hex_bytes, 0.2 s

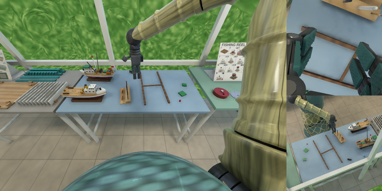R -51 376 598, -1 100 0, -20 0 98, 66. Base. Camera 1407, 0 71 71, 100 0 0

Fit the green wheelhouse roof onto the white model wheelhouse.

5A87AC8047F97F9797684800800800
